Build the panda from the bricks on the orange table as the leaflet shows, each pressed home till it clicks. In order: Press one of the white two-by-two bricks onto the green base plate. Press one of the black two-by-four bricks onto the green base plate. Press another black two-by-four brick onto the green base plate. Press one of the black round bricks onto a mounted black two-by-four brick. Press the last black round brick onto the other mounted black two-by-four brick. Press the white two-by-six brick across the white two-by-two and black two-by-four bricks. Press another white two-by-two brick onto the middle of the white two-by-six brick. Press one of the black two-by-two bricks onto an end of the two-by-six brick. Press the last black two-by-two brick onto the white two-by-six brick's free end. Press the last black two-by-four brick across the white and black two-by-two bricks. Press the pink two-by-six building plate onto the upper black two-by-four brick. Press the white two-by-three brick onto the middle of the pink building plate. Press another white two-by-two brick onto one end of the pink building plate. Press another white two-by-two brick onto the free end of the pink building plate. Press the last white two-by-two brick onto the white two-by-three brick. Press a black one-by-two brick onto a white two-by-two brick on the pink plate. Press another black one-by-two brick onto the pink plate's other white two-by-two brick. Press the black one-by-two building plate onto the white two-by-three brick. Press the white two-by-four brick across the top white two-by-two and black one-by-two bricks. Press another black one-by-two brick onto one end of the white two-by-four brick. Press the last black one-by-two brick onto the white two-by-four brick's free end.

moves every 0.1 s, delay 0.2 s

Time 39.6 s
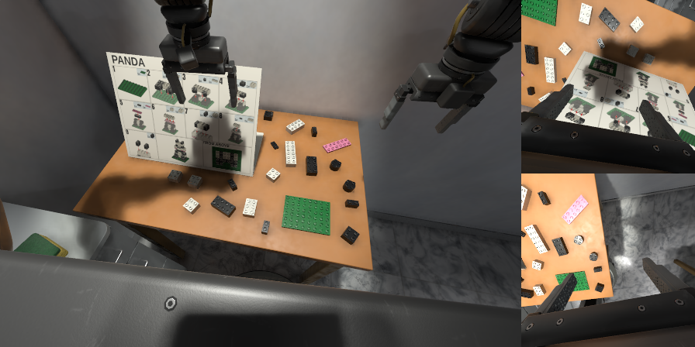C557 R581579334500600500599500489110e620497288 L468573349500600500401500511110e413500324

hold
R501495499
R501487497e496486491
R504480489500499500500e500481482
R508477477500497500500e508483474
R513476467500495500500e516487466
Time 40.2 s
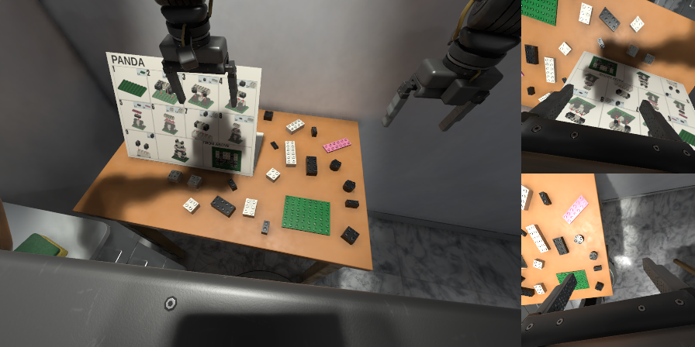C557 R581576333500600500599500489110e620495286 L468573349500600500401500511110e413500324

R516474461500493500500e516484458
R517473460500493500500e514483454
R516474461500493500500e513487456
R513478466499494500500e512493464
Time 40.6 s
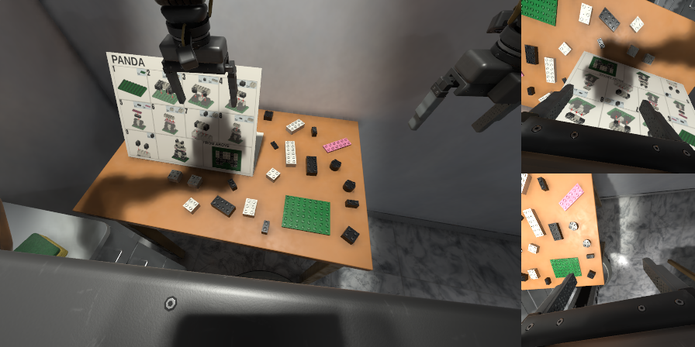C557 R586566320500600500600500497110e624489274 L468573349500600500401500510110e413500324

R512481471499494500500
R510485477499496500500
R508488482500497499500
R504492489500498499500
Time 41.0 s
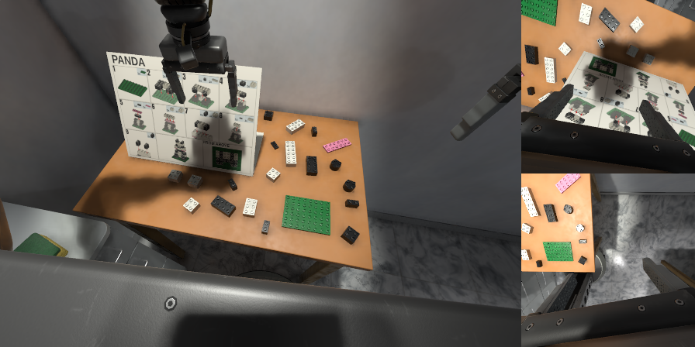C557 R592557308500600500600500505110e630485258 L468573349500600500401500510110e413500324

R502496495
R500500499499500500500
hold
R500500500
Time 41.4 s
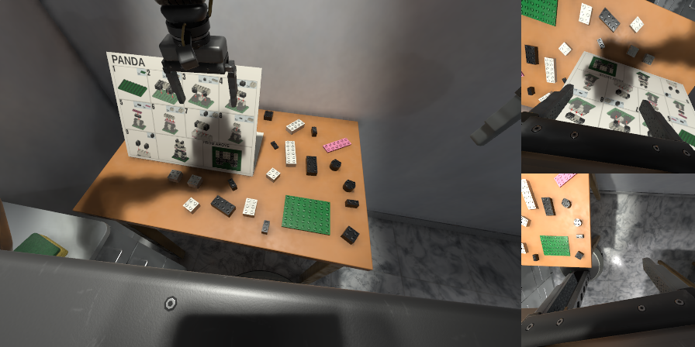C557 R593554304500600501600500507110e631485253 L468573350500600500401500510110e413500324

L499501498500501500500
L496507492501505500500e493498497
L492514486501511500460e488495494
L490520482502521499460e485489489
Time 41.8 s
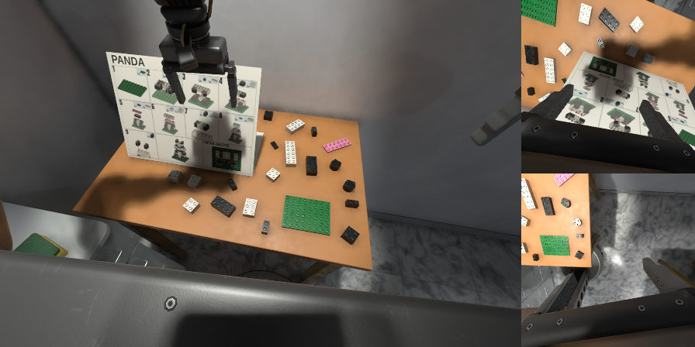C557 R593555304500600500600500507110e631485253 L468574349500600500401500511110e412500324

L489522479503530499460e484487486
L489523478504535498460e481494489
L489523477503536498460e479503494
L489523478503535497466e476513499
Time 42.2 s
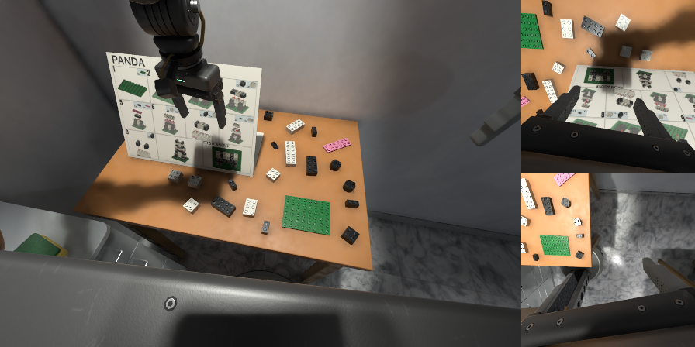C557 R593555304500600500600500507110e631485253 L464582342501600504409500542082e408496321

L489524478503535497500e475520502
L489524478502535497500
L489523477502535497500
L490523477501535496500
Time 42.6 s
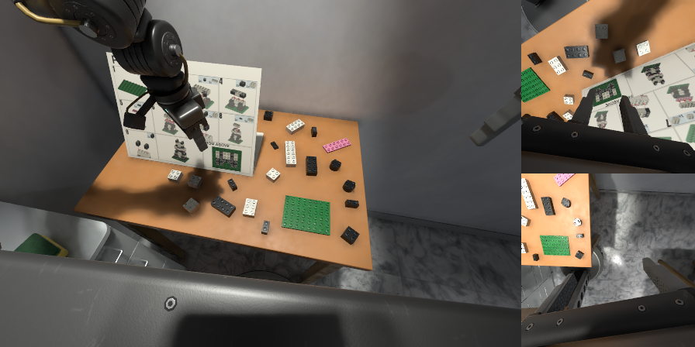C557 R593555304500600500600500507110e631485253 L460591333507600506439500579040e399500320

L490523476501535496500
L490524477501534496500
L490524477500535496500
L490524478499535496500e482523498
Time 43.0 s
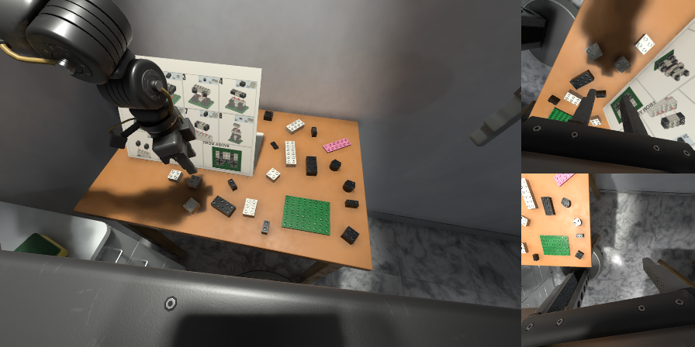C557 R593555304500600500600500507110e631485253 L456600324514599503483500598040e389509320

L490525478499535496500e484523498
L491527479499535496500e487525500
L492527481499533496500e490526502
L494524487499526497500
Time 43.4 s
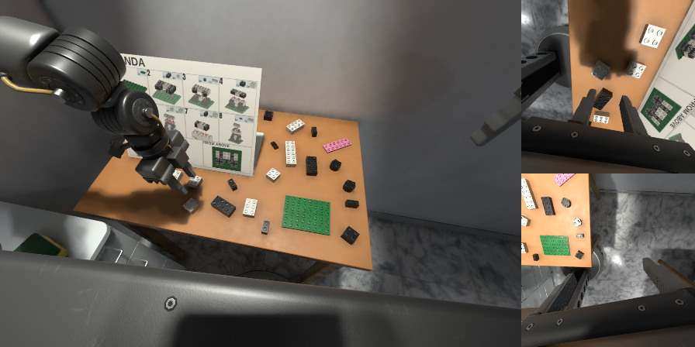C557 R593555304500600500600500507110e631485253 L452610315519598494530500595040e382519319

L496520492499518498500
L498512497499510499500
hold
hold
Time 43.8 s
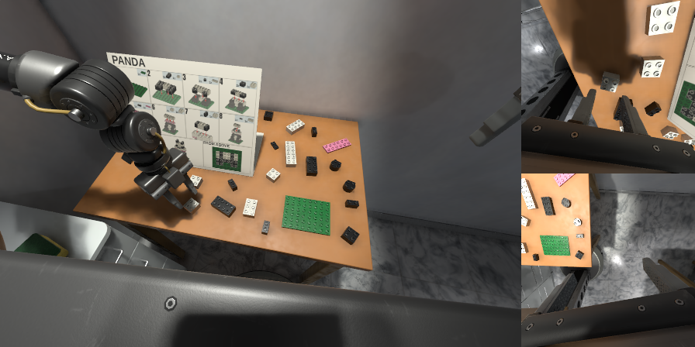C557 R593555304500600500600500507110e631485253 L450620311520597485560500580040e380529321

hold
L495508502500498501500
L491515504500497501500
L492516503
